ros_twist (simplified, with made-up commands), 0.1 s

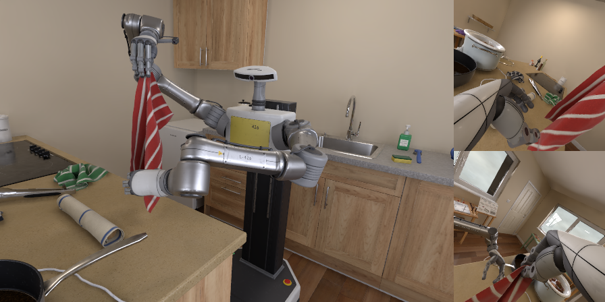R 619 -84 1386, 28 21 -94, 74 58 35, 0, tips 17 42 136, 26 56 136, 7 55 136, -11 51 131. L 720 40 1090, -57 -71 -42, -78 63 0, 42, tips 14 -22 134, 25 -80 135, 6 -80 135, -11 -81 131. Base. Camera 1162 657 1400, -77 -58 -28, -61 79 4

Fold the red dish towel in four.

right_twist: {linear: {x: 0.000, y: 0.000, z: 0.000}, angular: {x: 0.00, y: 0.00, z: 0.00}}
right_gripper: {position: 0.000}
right_thumb: {thumb_x: 0.000, thumb_y: 0.000, thumb_z: 0.000}
right_index: {index_x: 0.000, index_y: 0.000, index_z: 0.000}
right_middle: {middle_x: 0.000, middle_y: 0.000, middle_z: 0.000}
right_ring: {ring_x: 0.000, ring_y: 0.000, ring_z: 0.000}
left_twist: {linear: {x: -0.019, y: -0.102, z: -0.019}, angular: {x: -0.07, y: 0.10, z: -0.09}}
left_gripper: {position: 0.042}
left_thumb: {thumb_x: 0.000, thumb_y: 0.000, thumb_z: 0.000}
left_index: {index_x: 0.000, index_y: 0.000, index_z: 0.000}
left_middle: {middle_x: 0.000, middle_y: 0.000, middle_z: 0.000}
left_ring: {ring_x: 0.000, ring_y: 0.000, ring_z: 0.000}
cmd_vel: {linear: {x: 0.000, y: 0.000}, angular: {z: 0.00}}
